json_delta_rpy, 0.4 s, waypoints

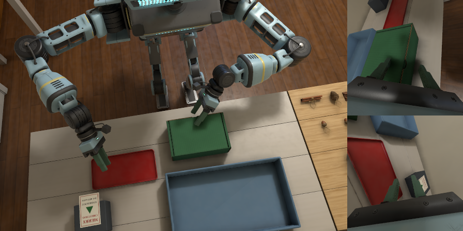R 659 -354 134, 76 25 -60, 64 -13 76, 33. L 508 22 74, 44 -58 -68, -84 1 -55, 75. Base. Camera 888 -96 1104, -36 2 -93, 17 99 -4

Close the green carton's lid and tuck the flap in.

{"right": {"position": {"x": 42.0, "y": -76.7, "z": -21.1}, "rotation": {"roll": -5.4, "pitch": -2.4, "yaw": 4.3}}, "left": {"position": {"x": 4.1, "y": 3.7, "z": 22.6}, "rotation": {"roll": -0.9, "pitch": 1.4, "yaw": 1.0}}, "base": {"forward": 0.1, "left": 0.0, "turn_left": 0.0}}
